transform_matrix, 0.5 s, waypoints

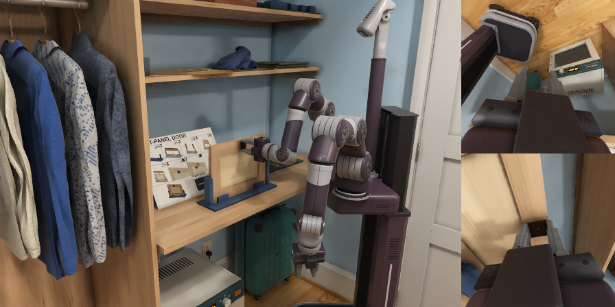R 440 -93 1119, 72 -70 0, 0 0 100, 33. L 249 383 816, -3 -33 -94, 99 8 -6, 40. Base. Camera 466 1409 1514, 2 -96 -28, -100 -2 -1
right matrix: 0.697 0.002 0.717 0.440 0.717 0.005 -0.697 -0.093 -0.005 1.000 0.002 1.119; gripper: 0.033
left matrix: -0.097 0.995 -0.025 0.249 0.940 0.083 -0.329 0.383 -0.326 -0.056 -0.944 0.816; gripper: 0.040
base: 0.000 0.000 0.000

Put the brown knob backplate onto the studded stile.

right matrix: 0.696 0.001 0.718 0.444 0.718 0.004 -0.696 -0.095 -0.004 1.000 0.002 1.119; gripper: 0.000
left matrix: -0.097 0.995 -0.025 0.249 0.941 0.083 -0.328 0.383 -0.324 -0.056 -0.944 0.816
